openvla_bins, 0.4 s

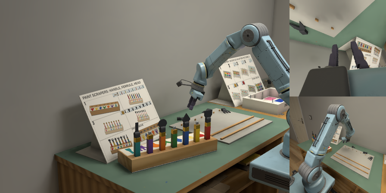R 228 46 1983, -37 91 19, 13 25 -96, 30. Base. Camera 1526, 0 -97 -26

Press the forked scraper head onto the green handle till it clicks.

120 145 216 107 145 164 108 128 128 128
